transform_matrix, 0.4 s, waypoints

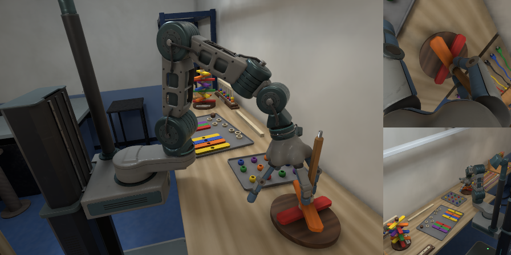R 508 -271 93, 20 -28 -94, -17 -95 24, 140, tips 0 -126 136, 32 0 162, 0 32 162, -125 0 136. Base. Camera 177 -643 498, 14 90 -42, 98 -19 -8
matrix: 0.964 -0.173 0.200 0.508 -0.114 -0.955 -0.275 -0.271 0.239 0.243 -0.940 0.093; gripper: 0.140; thumb: 0.000 -0.126 0.136; index: 0.032 0.000 0.162; middle: 0.000 0.032 0.162; ring: -0.125 0.000 0.136
base: 0.000 0.000 0.000

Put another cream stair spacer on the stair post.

matrix: 0.965 -0.171 0.200 0.508 -0.113 -0.956 -0.272 -0.271 0.237 0.240 -0.941 0.087; gripper: 0.137; thumb: 0.000 -0.126 0.135; index: 0.030 0.000 0.161; middle: 0.000 0.030 0.161; ring: -0.127 0.000 0.135
